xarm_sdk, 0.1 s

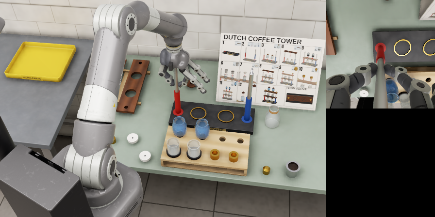R 674 132 201, 1 0 -100, 31 -95 0, 9, tips 0 -17 175, 30 117 163, 0 15 178, -30 116 164. Base. Camera -382 -606 1451, 54 41 -74, 55 -83 -7
arm.set_servo_cartesian([673.5, 132.4, 201.2, 180.0, -0.6, 18.0])
arm.set_gripper_position(51)
arm.move_thumb(0.0, -17.4, 175.0)
arm.move_index(30.3, 116.8, 163.3)
arm.move_middle(0.0, 15.1, 177.7)
arm.move_ring(-30.3, 115.9, 163.8)
base.move(0.0, 0.0, 0.0)

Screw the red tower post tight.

arm.set_servo_cartesian([671.9, 132.5, 190.1, 180.2, -0.1, -2.9])
arm.set_gripper_position(0)
arm.move_thumb(0.0, 5.8, 164.1)
arm.move_index(30.3, 108.8, 168.8)
arm.move_middle(0.0, -20.0, 157.7)
arm.move_ring(-30.3, 108.0, 169.3)
